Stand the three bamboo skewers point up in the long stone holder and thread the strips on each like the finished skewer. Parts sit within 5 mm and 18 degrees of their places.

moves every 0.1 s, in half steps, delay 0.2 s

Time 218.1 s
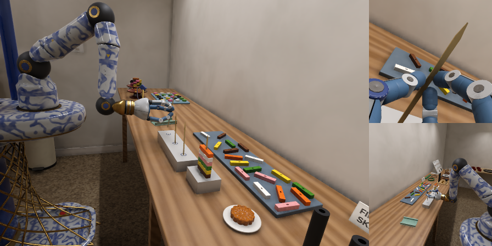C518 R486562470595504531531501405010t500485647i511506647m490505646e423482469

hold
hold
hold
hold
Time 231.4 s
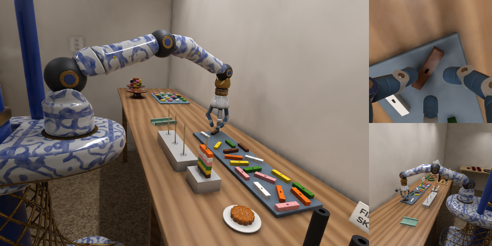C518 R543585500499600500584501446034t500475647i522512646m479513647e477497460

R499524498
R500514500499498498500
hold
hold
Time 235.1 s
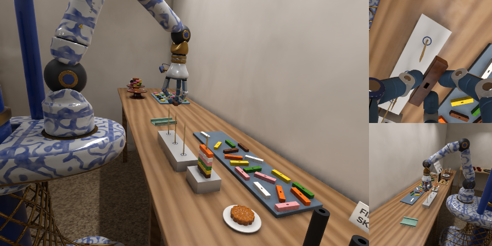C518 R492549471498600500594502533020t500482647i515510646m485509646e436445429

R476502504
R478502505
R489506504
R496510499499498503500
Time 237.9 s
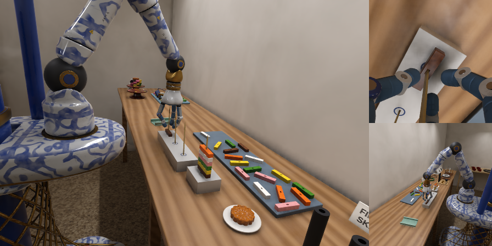C518 R488573472497600499594503533031t500476646i520512646m480512647e446451437

R501390497500540500500i501500500
R509388495499548498500
R543414484499556498500
R577452471500560500500
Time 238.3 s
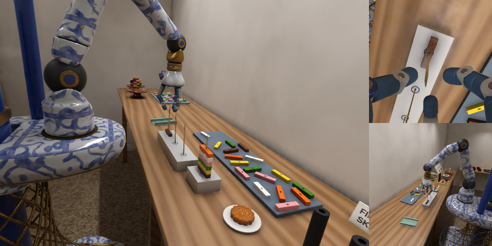C518 R489551472498600500600502506033t500475647i521513647m479512647e434445430

R599494463498556501500
R605528461498552501500
R601552462499550498500
R598564464499548498500
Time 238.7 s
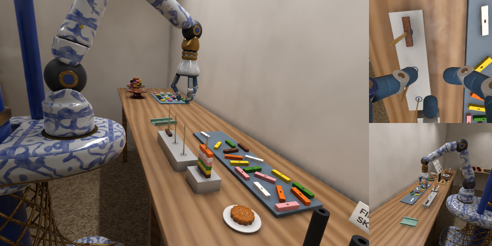C518 R508547465498600500593502464033t500475647i521513646m479512647e443448432

R594570465499548498500
R592572465499548496500
R593574463499548496500
R592572465499548496500
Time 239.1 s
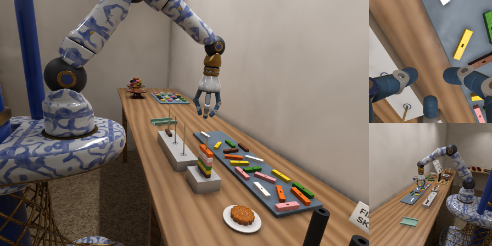C518 R528561457498600500575502434034t500475647i521513646m479512647e460459437

R586568467499544496500
R575560471499538496500
R556546477501528497500
R537530486501518497500
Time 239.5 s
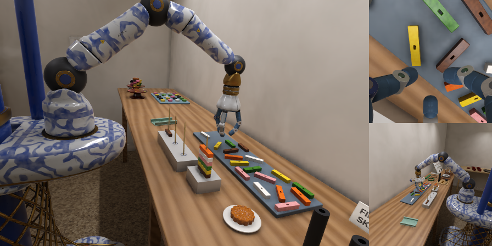C518 R546576450499600500549500413034t500475647i521513646m479512647e475475439

R518514492499510498500
hold
hold
hold
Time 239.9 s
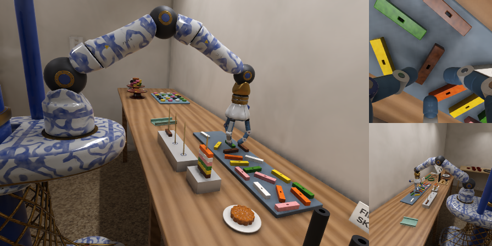C518 R551580448499600500541500409034t500475647i521513646m479512647e479480439

R501514502
R503526501
R504534499500498500500
R502536499
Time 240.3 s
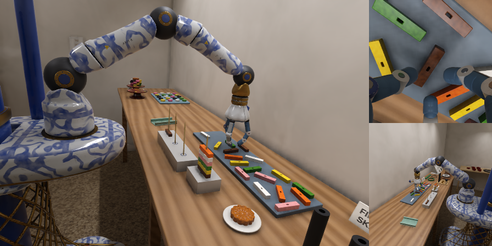C518 R552583449499600500541500409034t500475647i521513646m479512647e480482439

R502532499
R499524498
R499512498
hold
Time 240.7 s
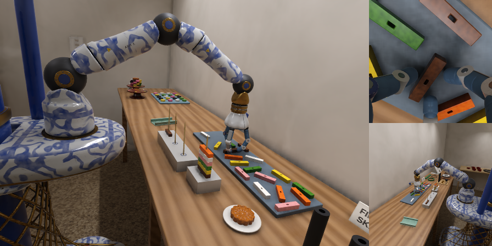C518 R552590448499600500542500409034t500475647i521513646m479512647e482485439

R500500500
hold
Rt500504500i498498500m502499500
Rt500506500i496497500m504497500
Rt500506500
Rt500505500i496498500m505497500
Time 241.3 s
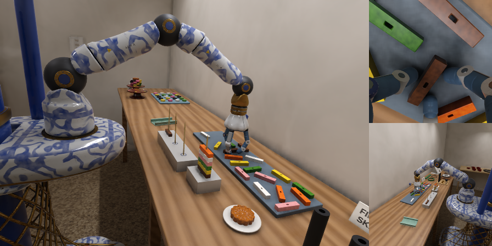C518 R552590448500600500542500409029t500478647i520512647m480512647e482486439

Rt500502499i498499499m502499499
Rt500504498i496498498m504498498
R500496500
R498480501t500505499i497497499m504497499
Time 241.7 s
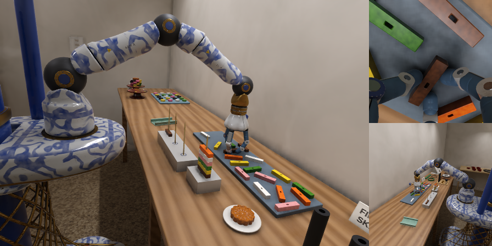C518 R552590448500600500542500409023t500481647i517510646m483510647e482486439

R494458500500494500500t500504499m503497499
R472436499502474499500
R447422499502454499500
R426414499501438502500
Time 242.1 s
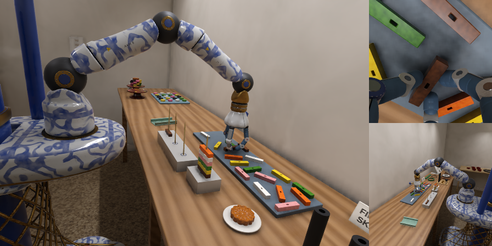C518 R549582448500600500549500413020t500482647i516510646m484510646e479479438

R416414500499426503500
R411414500501420502500
R409416498501420504500
R402426497499418504500
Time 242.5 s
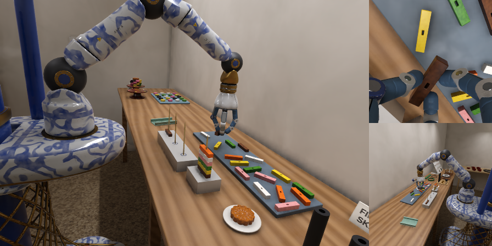C518 R535566448500600500582500442020t500482647i516510646m484510646e463460432

R396438498499416504500
R394458499499422504500
R401478499499432504500
R423492498499448503500
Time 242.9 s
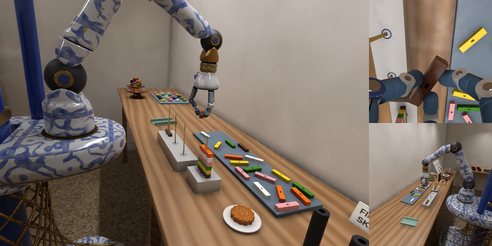C518 R514551448499600500600501499020t500482647i516510646m484510646e444447425

R449498500499466503500
R475500500499484503500i499497499m501496499
R494500500501494502500
R500500500
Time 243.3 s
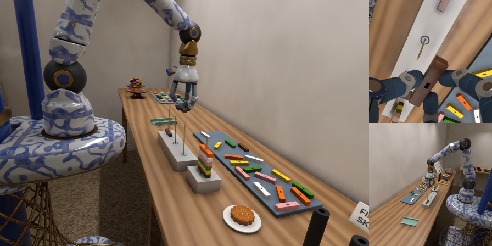C518 R499549447499600499595501533020t500482647i516510646m484509646e435444422

R500500500501500502500
R498500501
R491500503
R481502506500498500500
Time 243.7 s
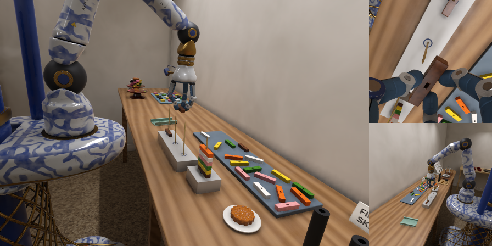C518 R499549447498600500594502533020t500482647i516510646m484509646e435444422

R481504506
R487508504501498502500
R492512503
R499514503
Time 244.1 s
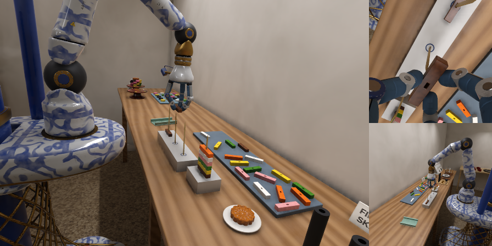C518 R496550448498600500594502534020t500482647i516510646m484509646e434443422

R501516502
R500522500
R502544499
R503566497
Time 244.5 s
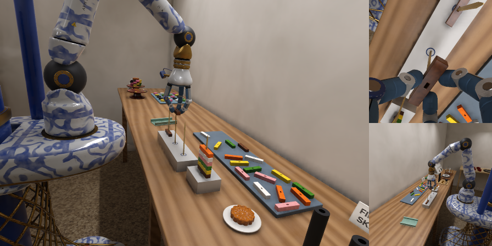C518 R495553449497600500594503535020t500482647i516510646m484509646e436444422

R506582498
R504584499
R501570497
R501548497
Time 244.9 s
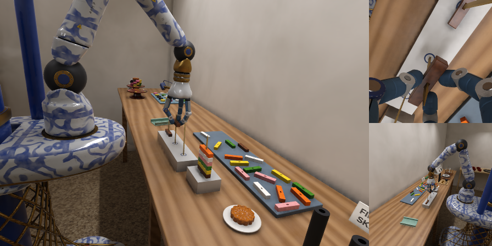C518 R496571448497600500594503535021t500482647i516510646m484509646e446449426

R502524499
R500508500
hold
hold
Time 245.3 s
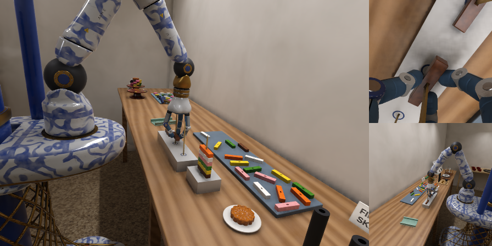C518 R496578448497600500594503535021t500482647i516510646m484509646e451451428

R500500500m501498499
Rt500501500i500499500m500499500
R500502500t500499500i501500500m499500500
Rt500499500i501501500m499501500
R500498500t500498500i502501500m498501500
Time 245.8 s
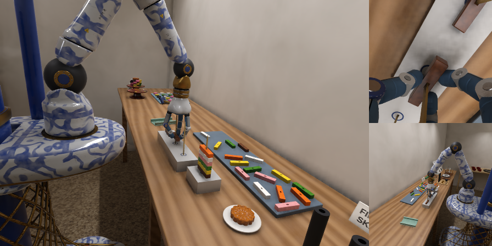C518 R496578448497600500594503535021t500481647i516510646m484509646e451451428

R500490500t500498500i503502500m497501500
R500474500t500494499i505502500m495502500
R500456500t500496499m497502500
R499428498499500498500m498502500
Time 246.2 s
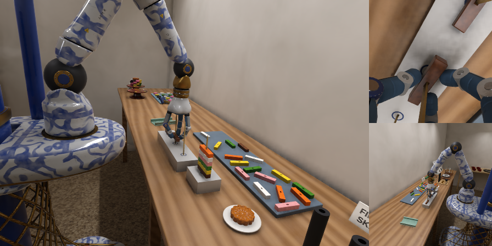C518 R496576448497600500594503535026t500479647i518511646m481510646e449450427

R500402500
R504386501500502500500
R515388501500504500500
R551418508
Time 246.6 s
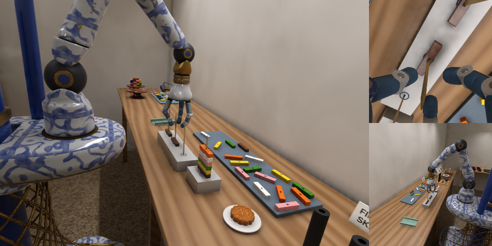C518 R496559448498600500594502534033t500475646i522512646m479512646e437445423

R589458515500502500500
R614502519500502500500
R618530520501504497500
R613550517
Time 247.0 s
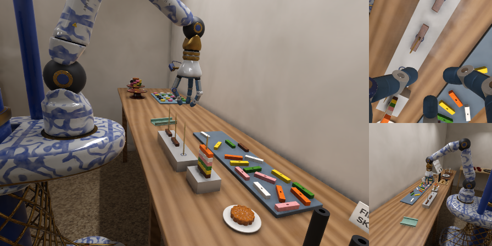C518 R510545451499600500595501533033t500475646i522512646m479512646e445448425

R607564517501502496500
R605572518501502496500
R605574518
R605574518501502496500
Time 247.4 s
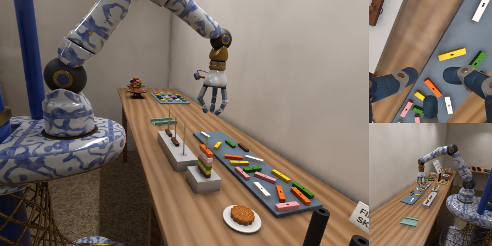C518 R533556455499600500595500531033t500475646i522512646m479512646e466462431

R602574517501504496500
R595568515
R587562515501502496500
R565548512
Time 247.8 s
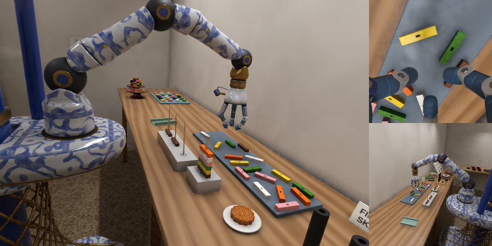C518 R555571459500600500596500529033t500475646i522512646m479512646e483485435

R544534506
R522516503
R509506501
hold
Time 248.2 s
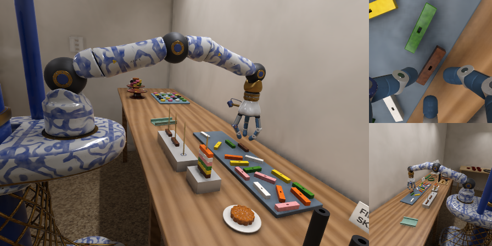C518 R567579461501600500596499528033t500475646i522512646m479512646e490502437

R500500500
R500502500
R498512501
R498524501
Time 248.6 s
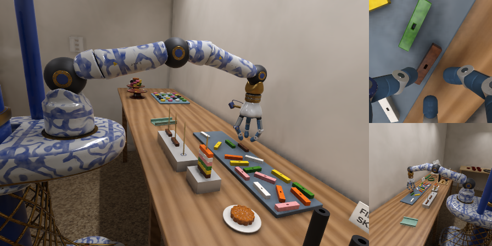C518 R568580461502600501596498528033t500475646i522512646m479512646e490502437

R500532500
R500536500
R500532500
R500524500
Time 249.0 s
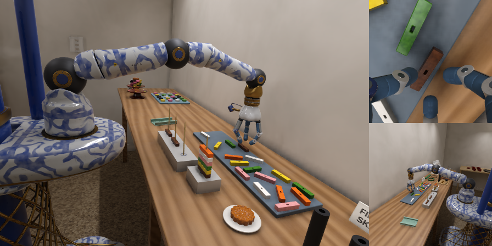C518 R568585461502600501596498528033t500475646i522512646m479512646e491505437

R500512500
hold
hold
Rt500502500i499499500m502499500
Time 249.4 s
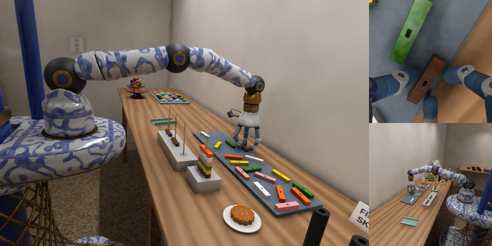C518 R568590461502600501596498528033t500475646i522512646m479512646e491506437

Rt500505500i497498500m504498500
hold
Rt500505500i497498500m504498500
Rt500504500i497498500m504498500
Ri497498500
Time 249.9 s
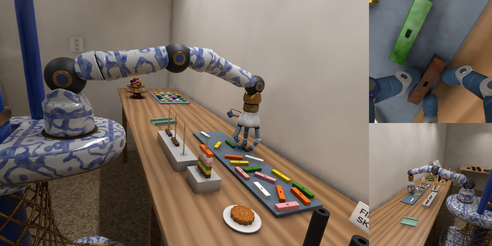C518 R568590461502600501596498528025t500480646i519511646m482510646e491506437

Rt500501500i499500500m501499500
Rt500503499i497498499m504497498
R500498500t500503498
R498480501t500505498i496497498m504497498
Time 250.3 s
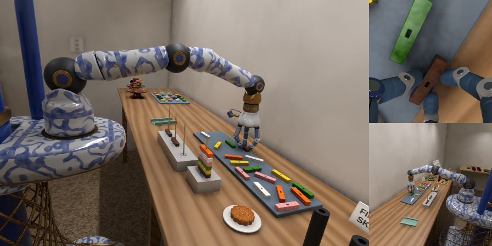C518 R568590461502600501596498528022t500481647i518510646m484510647e491506437

R492458496
R471438482
R446426465t500504499i498498499
R426422455501498502500
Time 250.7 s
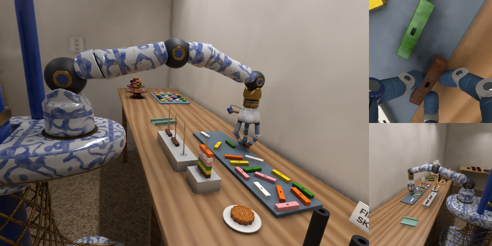C518 R564580458502600501596497528020t500482646i516510646m485510646e488497436

R415424448
R411426447499498503500
R410426445499498504500
R410428445499498504500
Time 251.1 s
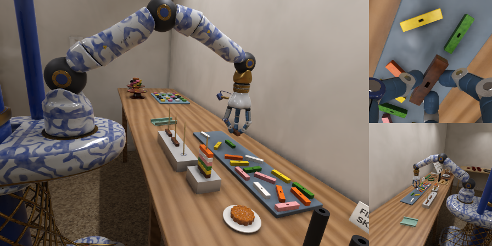C518 R548566449503600501596497529020t500482647i516510646m485510646e474470429

R408432444499498504500
R403446442497496503500
R400462438i499497499m502496499
R402480440499498504500
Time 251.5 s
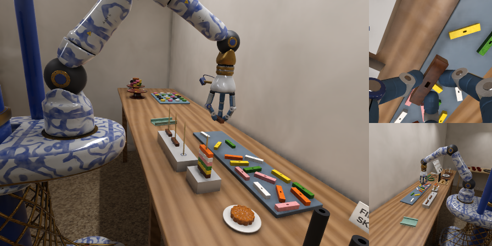C518 R526551435502600500595498532020t500482647i516510646m485510646e455453422

R410492445
R434498459
R456500475499498503500
R479502488
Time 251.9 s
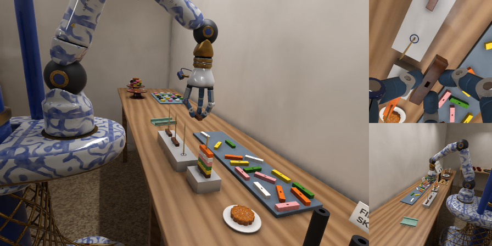C518 R510549425501600501595499532020t500482647i516509646m485509646e440445417

R494500496
hold
hold
R508498497499500504500
